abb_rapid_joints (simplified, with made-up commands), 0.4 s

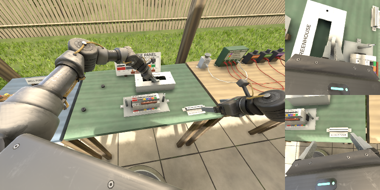R joints 105 57 -106 132 -50 -19 -58, 509 -233 1036, 49 38 -79, 61 -79 0, 110. L joints 92 19 -118 62 -26 25 -98, 721 95 943, 24 -59 -77, -92 -38 0, 12. Torso joints 761. Base. Head 16 49. Camera 126 21 1453, 63 18 -75, 28 -96 0
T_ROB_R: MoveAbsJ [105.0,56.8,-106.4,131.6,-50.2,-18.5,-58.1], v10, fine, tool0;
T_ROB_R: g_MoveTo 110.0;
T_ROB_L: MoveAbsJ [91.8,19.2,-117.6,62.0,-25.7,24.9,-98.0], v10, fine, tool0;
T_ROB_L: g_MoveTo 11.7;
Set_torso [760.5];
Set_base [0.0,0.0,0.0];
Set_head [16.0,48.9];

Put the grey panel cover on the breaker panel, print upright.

T_ROB_R: MoveAbsJ [105.0,56.9,-106.4,131.9,-50.3,-18.6,-58.0], v10, fine, tool0;
T_ROB_L: MoveAbsJ [94.2,20.8,-116.8,66.0,-27.1,23.7,-96.8], v40, fine, tool0;
T_ROB_L: g_MoveTo 0.0;
Set_head [15.9,48.9];
